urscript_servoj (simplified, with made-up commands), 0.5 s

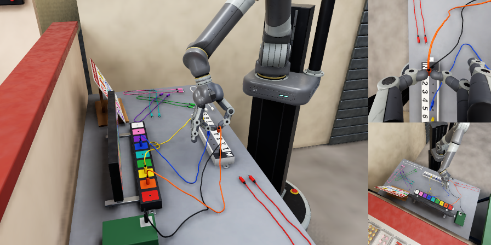R joints -17 26 -47 127 34 66 -34, 464 -61 964, 8 39 -92, 65 -72 -25, 3, tips 0 -15 160, 30 99 175, 0 11 162, -30 94 176. Torso joints 778. Base. Camera 1370 367 1535, -74 -47 -48, -53 85 -1
servoj([-0.3034, 0.4484, -0.8196, 2.2104, 0.5943, 1.1602, -0.5854])
rq_move(249)
set_thumb([0.000, -0.015, 0.160])
set_index([0.030, 0.099, 0.175])
set_middle([0.000, 0.011, 0.162])
set_ring([-0.030, 0.094, 0.176])
set_torso([0.778])
set_base([0.000, 0.000, 0.0000])

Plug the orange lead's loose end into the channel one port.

servoj([0.1571, 0.4927, -0.6367, 2.3546, 0.8303, 1.3708, -1.4893])
rq_move(255)
set_thumb([0.000, 0.006, 0.144])
set_middle([0.000, -0.020, 0.138])
